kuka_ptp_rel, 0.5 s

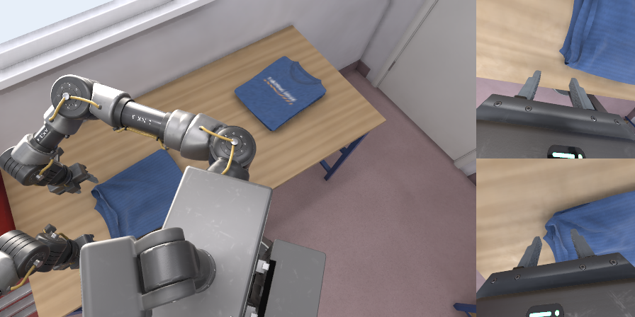R joints 99 7 -121 76 -69 13 20, 588 -147 118, 0 -11 -99, -66 -74 9, 58. L joints 103 8 -118 109 -55 4 -32, 448 47 126, -2 -10 -99, -66 -75 9, 57. Torso joints 766. Base. Camera -30 -9 1021, 13 -39 -91, -96 -28 -2

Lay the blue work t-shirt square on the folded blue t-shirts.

R: PTP_REL {A1 -3.61, A2 -3.83, A3 -2.47, A4 -8.95, A5 -0.34, A6 4.12, A7 -4.13}
R: GRIP(61.5)
L: PTP_REL {A1 -4.36, A2 -3.38, A3 0.02, A4 -4.12, A5 1.68, A6 -0.98, A7 -1.12}
L: GRIP(62.6)
